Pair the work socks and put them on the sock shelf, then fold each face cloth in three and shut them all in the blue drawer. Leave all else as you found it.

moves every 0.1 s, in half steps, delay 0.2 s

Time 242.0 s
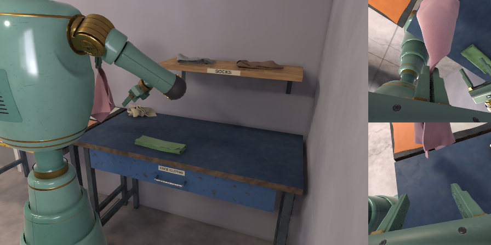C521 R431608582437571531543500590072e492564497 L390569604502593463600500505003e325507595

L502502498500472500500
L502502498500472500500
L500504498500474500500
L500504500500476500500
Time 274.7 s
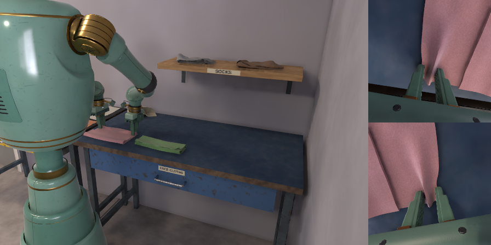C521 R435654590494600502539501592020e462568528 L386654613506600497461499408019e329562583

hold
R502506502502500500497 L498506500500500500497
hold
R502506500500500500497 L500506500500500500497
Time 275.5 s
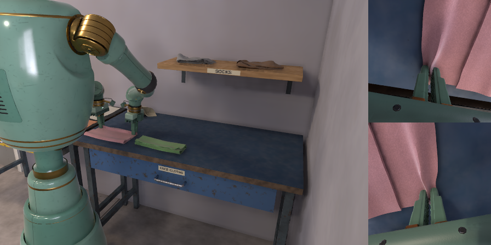C521 R435654590494600502539501592006e462568528 L386654612506600497461499408004e329562583

hold
hold
R500494498507500497500 L499494496504500499505
R499482494511500495500 L497482492509500495500
R497474490511500495505 L495474489511500495500
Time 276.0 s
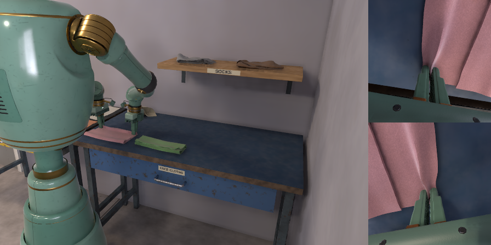C521 R435654590494600502539501592005e462568528 L386654612506600497461499408004e329562583

R496472485511500495500 L494470487511500495500
R493476479517500494500 L490474482517500494500
R490478472523500491500 L489478478523500491500
R488476470528500490500 L488478474528500490500
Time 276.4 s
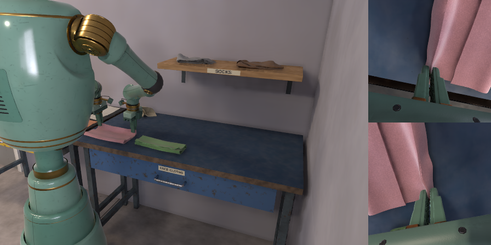C521 R435650588497600509539493592005e469567524 L385650611509600504461507408005e321559586

R488478470528500490500 L486480472528500490500
R488488470526500490500 L488490472526500490500
R490498472526500490500 L488500474526500490500
R490506472526500490500 L488504474525500492500
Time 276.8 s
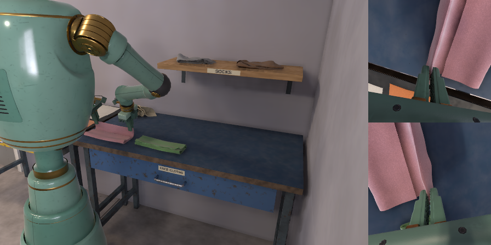C521 R433644582504596529537471588005e477568516 L383644605516596524462528412004e310558585

R488508472525500492500 L490506474525500492500
R489510476525500492500 L489510478525500492500
R491514480523500491500 L490514482523500491500
R491518480522500491500 L492516483523500491500
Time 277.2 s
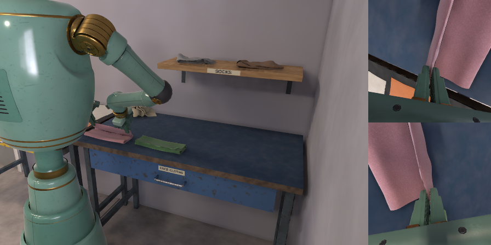C521 R430645576511588547535452581005e478573507 L380644599523588541465547419004e303563581

R490518482521500493500 L492516483521500493500e496526475
R494510487513500496500 L496510487513500496500
hold
R500500500
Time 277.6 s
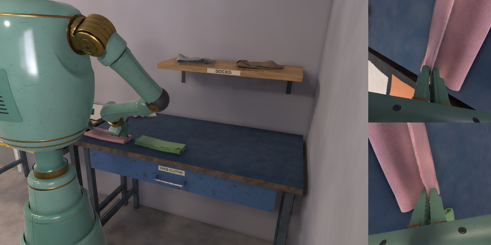C521 R428648572516578561531438571005e476578501 L378647596528578556468562428004e301570575

hold
hold
R500498498500500500519 L498496498500500500519
R500496498 L499492496
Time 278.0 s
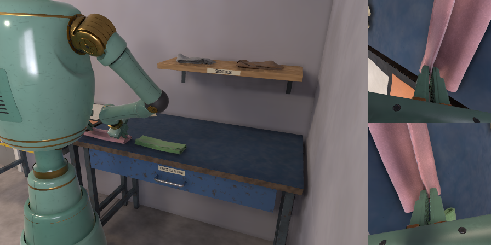C521 R428649571516577562531436571005e475579500 L378648595528577557469564429004e301570574

hold
hold
hold
hold
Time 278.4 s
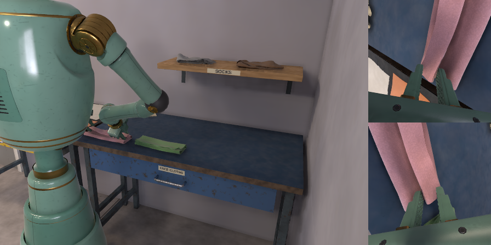C521 R428648571516577562531436571024e475579500 L378647595528577557469563429023e300570574

hold
hold
R495482489 L494484487
R491466478 L488470474
